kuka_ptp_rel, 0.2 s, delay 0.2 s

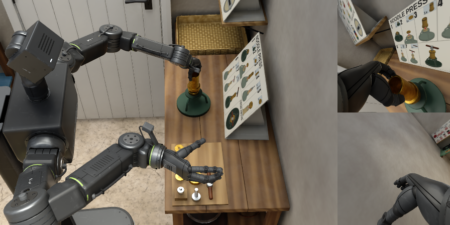R joints -8 124 21 135 -153 71 15, 525 -301 626, 96 27 -4, 27 -96 2, 81, tips 13 -10 103, 18 89 104, 3 90 105, -11 90 102, -24 88 86. L joints 55 57 -64 86 35 -79 85, 576 422 198, 0 -1 -100, -59 -81 1, 40, tips 12 -11 104, 20 -63 106, 4 -63 105, -8 -36 47, -18 -35 42. Torso joints 852. Base. Camera 410 -873 1473, 2 65 -76, 100 -8 -4

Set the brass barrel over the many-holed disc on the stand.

L: PTP_REL {A1 0.16, A2 -0.10, A3 -0.12, A4 -0.22, A5 0.23, A6 0.02, A7 0.06}
L: GRIP(25.2)
